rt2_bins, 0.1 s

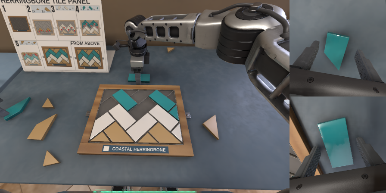R 527 26 20, 0 0 -100, 100 -5 0, 72. L 344 506 48, -1 0 -100, 67 74 0, 71. Base. Head 0 53. Camera 115 0 405, 61 0 -80, 0 -100 0

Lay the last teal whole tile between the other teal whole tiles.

0 128 128 128 128 129 128 181 128 128 128 128 128 128 90 128 128 128 128 128
